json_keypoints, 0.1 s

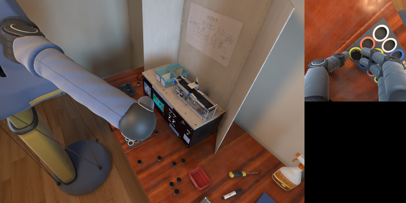R 450 -469 38, 1 0 -100, -62 79 0, 27, tips 0 -26 176, 15 24 178, -15 24 178. Base. Camera 91 -1060 1077, 43 56 -71, 80 -60 1
{"arm": {"points": [449.4, -469.0, 158.2, 465.0, -487.2, 38.3, 435.9, -450.1, 38.2], "thumb": [0.0, -25.5, 176.4], "index": [15.2, 24.4, 177.8], "middle": [-15.2, 23.8, 178.1]}, "base": [0.0, 0.0, 0.000]}

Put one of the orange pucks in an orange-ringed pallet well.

{"arm": {"points": [449.3, -469.3, 159.5, 465.7, -488.4, 39.6, 435.1, -449.3, 39.4], "thumb": [0.0, -26.5, 176.3], "index": [15.2, 25.7, 177.8], "middle": [-15.2, 25.8, 178.1]}, "base": [0.1, 0.2, 0.000]}
